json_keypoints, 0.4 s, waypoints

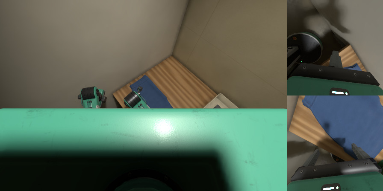R 351 52 129, 15 -3 -99, -21 -98 0, 110. L 392 287 128, 17 0 -98, 97 -15 17, 0. Base. Head 0 66. Camera 112 1 858, 41 0 -91, 0 -100 0
{"right": {"points": [333.8, 56.1, 247.2, 365.0, 116.0, 128.5, 337.5, -11.1, 128.5]}, "left": {"points": [370.9, 286.9, 246.4, 401.6, 285.9, 130.0, 382.1, 288.8, 126.6]}, "base": [0.0, 0.0, 0.000], "head": [0.001, 1.151]}

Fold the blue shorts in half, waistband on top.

{"right": {"points": [389.9, 66.8, 207.0, 391.7, 145.6, 95.6, 422.3, 19.9, 83.0]}, "left": {"points": [371.2, 286.9, 246.3, 402.0, 285.9, 129.9, 382.2, 288.9, 126.4]}, "head": [-0.002, 1.150]}
